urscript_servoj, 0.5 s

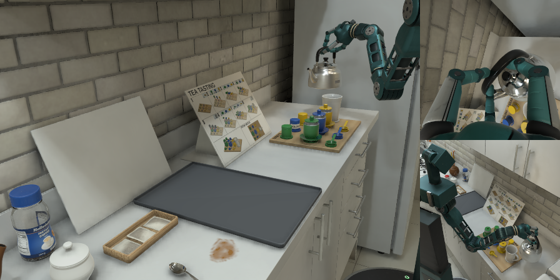R joints 85 27 114 47 -53 152, 267 -553 334, 56 -64 -54, -36 40 -84, 42, tips 0 -9 148, 35 20 152, -34 20 152. Torso joints 777. Base. Camera 610 1269 539, 11 -93 -34, -99 -10 -5
servoj([1.4840, 0.4788, 1.9982, 0.8239, -0.9302, 2.6599])
rq_move(182)
set_thumb([0.000, -0.009, 0.148])
set_index([0.035, 0.020, 0.152])
set_middle([-0.034, 0.020, 0.152])
set_torso([0.777])
set_base([0.000, 0.000, 0.0000])

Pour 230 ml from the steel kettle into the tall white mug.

servoj([1.7194, 0.3836, 2.1774, 0.9290, -1.0436, 2.6765])
rq_move(180)
set_thumb([0.000, 0.013, 0.132])
set_index([0.033, 0.019, 0.152])
set_middle([-0.033, 0.019, 0.152])
set_base([0.000, 0.000, -0.0004])
